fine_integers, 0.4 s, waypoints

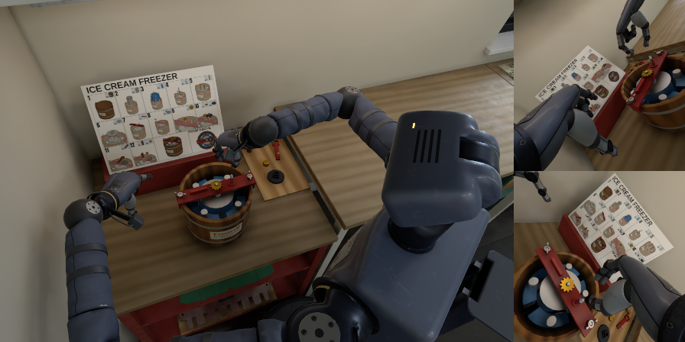R 547 -70 295, 2 0 -100, 100 -1 2, 31, tips 15 25 124, 23 71 125, 6 71 125, -10 40 66, -21 39 59. L 633 178 297, 15 -31 -94, -41 85 -34, 68, tips 15 10 123, 15 -103 124, 6 -43 75, -10 -41 66, -22 -40 59. Base. Camera 101 396 1063, 36 -51 -78, -76 -64 6
54700,-6997,29527,22180,22051,232,3147,1523,2465,12387,2312,7111,12523,626,7112,12469,-955,4005,6565,-2141,3940,5944,63349,17838,29684,-6771,29450,-5151,6833,1518,1002,12348,1513,-10348,12443,607,-4315,7476,-1015,-4061,6600,-2179,-3954,5908,0,0,0

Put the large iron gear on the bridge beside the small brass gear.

53542,-16286,28545,20385,23845,161,3588,1537,2134,12431,2342,7180,12522,606,7283,12502,-957,3997,6560,-2159,3954,5897,63332,17763,29697,-6770,29445,-5131,6822,1548,928,12383,1514,-10343,12445,583,-4263,7532,-1017,-4060,6606,-2188,-3971,5853,0,0,0
